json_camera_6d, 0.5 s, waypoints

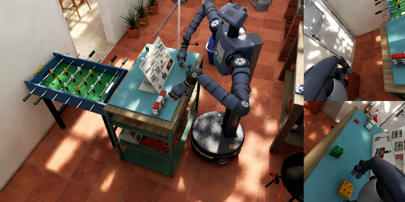R 280 -343 2244, 7 65 76, -46 70 -55, 56, tips 15 11 125, 23 83 125, 6 82 125, -10 40 66, -21 39 60. L 169 -26 1601, 7 65 76, 99 -15 3, 35, tips 15 -12 111, 15 -81 112, 6 -43 74, -10 -40 66, -21 -39 59. Base. Camera 2437, -7 -65 -76
{"right": {"position": [0.280, -0.343, 2.244], "rotation": [0.886, 0.310, -0.346, -0.459, 0.695, -0.553], "gripper": 0.056, "thumb": [0.015, 0.011, 0.125], "index": [0.023, 0.083, 0.125], "middle": [0.006, 0.082, 0.125], "ring": [-0.010, 0.040, 0.066], "little": [-0.021, 0.039, 0.060]}, "left": {"position": [0.169, -0.026, 1.601], "rotation": [-0.135, -0.747, 0.651, 0.988, -0.150, 0.033], "gripper": 0.035, "thumb": [0.015, -0.012, 0.111], "index": [0.015, -0.081, 0.112], "middle": [0.006, -0.043, 0.074], "ring": [-0.010, -0.040, 0.066], "little": [-0.021, -0.039, 0.059]}, "base": [0.000, 0.000, 0.000]}

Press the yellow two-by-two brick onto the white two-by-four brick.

{"right": {"position": [0.282, -0.325, 2.263], "rotation": [0.879, 0.316, -0.356, -0.471, 0.690, -0.550], "gripper": 0.025, "thumb": [0.015, 0.028, 0.125], "index": [0.023, 0.064, 0.125], "middle": [0.006, 0.064, 0.126], "ring": [-0.010, 0.040, 0.066], "little": [-0.021, 0.039, 0.060]}, "left": {"position": [0.169, -0.025, 1.602], "rotation": [-0.134, -0.746, 0.652, 0.989, -0.146, 0.037], "gripper": 0.036, "thumb": [0.015, -0.013, 0.111], "index": [0.015, -0.081, 0.112], "middle": [0.006, -0.043, 0.073], "ring": [-0.010, -0.040, 0.066], "little": [-0.021, -0.039, 0.060]}, "base": [0.000, 0.000, 0.000]}
